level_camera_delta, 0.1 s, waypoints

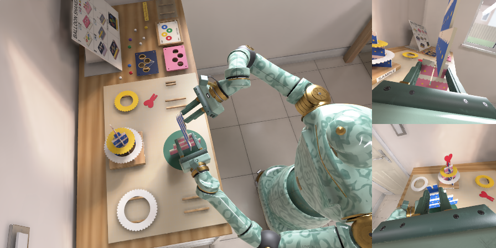R -26 820 436, -78 53 -33, -39 0 92, 23. L -36 1001 427, -39 1 92, 92 0 39, 59. Base. Camera 1128, -3 90 44, 100 3 0

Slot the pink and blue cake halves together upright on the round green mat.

R499506501501500500478 L499504500500500500490 B500500500
